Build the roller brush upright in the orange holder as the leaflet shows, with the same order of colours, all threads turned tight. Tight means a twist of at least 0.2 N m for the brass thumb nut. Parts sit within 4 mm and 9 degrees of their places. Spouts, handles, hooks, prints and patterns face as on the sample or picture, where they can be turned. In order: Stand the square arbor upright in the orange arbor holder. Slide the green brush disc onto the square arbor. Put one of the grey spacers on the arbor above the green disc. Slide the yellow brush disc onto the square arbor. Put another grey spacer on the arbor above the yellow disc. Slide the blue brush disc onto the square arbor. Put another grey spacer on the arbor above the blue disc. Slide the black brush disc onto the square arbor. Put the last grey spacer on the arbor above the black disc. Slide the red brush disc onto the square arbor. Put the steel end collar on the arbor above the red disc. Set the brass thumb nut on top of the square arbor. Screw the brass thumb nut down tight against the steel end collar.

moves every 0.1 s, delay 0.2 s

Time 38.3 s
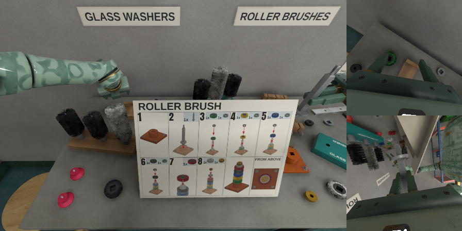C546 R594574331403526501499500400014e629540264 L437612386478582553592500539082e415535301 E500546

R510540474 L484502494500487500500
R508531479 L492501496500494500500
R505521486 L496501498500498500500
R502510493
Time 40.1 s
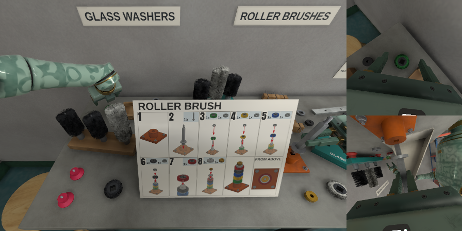C546 R599600317404527500500500400014e631549258 L427614383465582546579500561082e414536301 E500546

R500505500
R500505499
R499504499
R499504499
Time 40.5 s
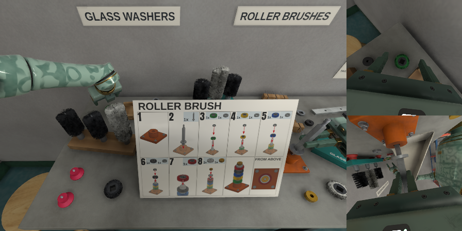C546 R600602318404527500500500400014e630551259 L427614383465582546579500561082e414536301 E500546

R499504499
R499505499
R499505499
R499505499
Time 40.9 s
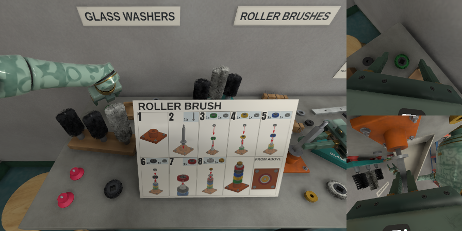C546 R600604317404527501499500400014e629552260 L427614383465582546579500561082e414536301 E500546

R499504499
R499504499499500500500
R499505499
R499505499
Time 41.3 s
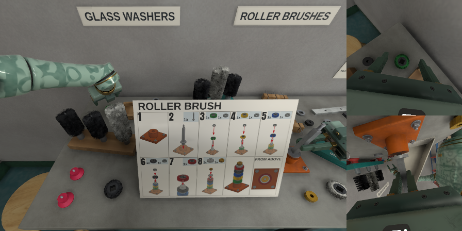C546 R599606318404527501499500400014e629553261 L427614383465582546579500561082e414536301 E500546

R499504499
hold
R500499499
hold
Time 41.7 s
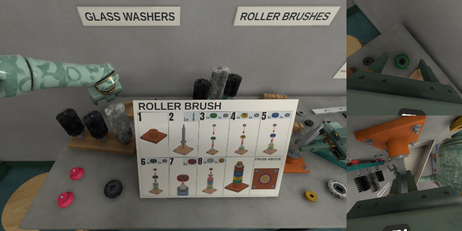C546 R600608318404527501499500400014e628554262 L427614383465582546579500561082e414536301 E500546

hold
hold
hold
hold
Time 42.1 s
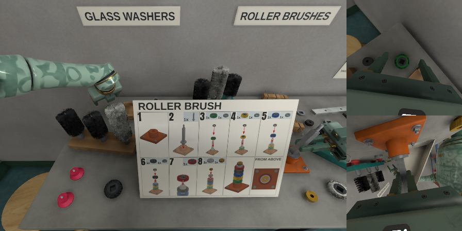C546 R600608318404527500499500400014e628554262 L427614383465582546579500561082e414536301 E500546

R499500499500500500530
hold
hold
R500499499
R503498499
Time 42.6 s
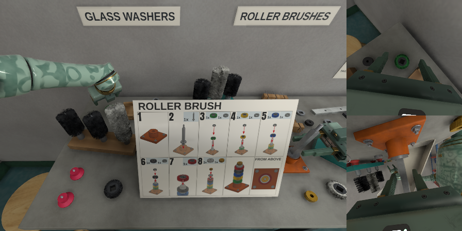C546 R599608318404527500499500400044e628554262 L427614383465582546579500561082e414536301 E500546

R511494499
R519490498
R526487494
R526488488
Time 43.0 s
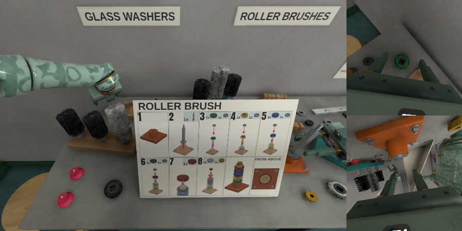C546 R601607317404527500499500400044e628554262 L427614383465582546579500561082e414536301 E500546

R518492484
R509497485
R503499490
R501500496
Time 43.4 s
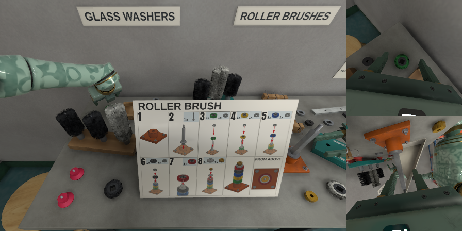C546 R611602313404527501499500400044e629553260 L427614383465582546579500561082e414536301 E500546

hold
R500500499
hold
hold
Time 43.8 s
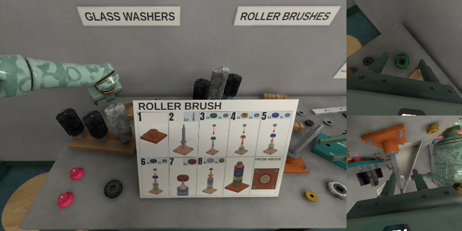C546 R612602311404527500499500400044e630552258 L427614383465582546579500561082e414536301 E500546

L500510501500500500486
L500521502500500500483
L499526502
L500525501
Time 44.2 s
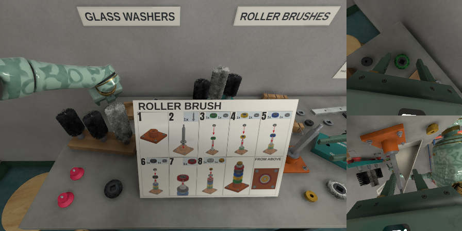C546 R612602311404527501499499400044e630552258 L427619383465582545579500561065e415540301 E500546

L500520500
L500513500
L500506499
hold
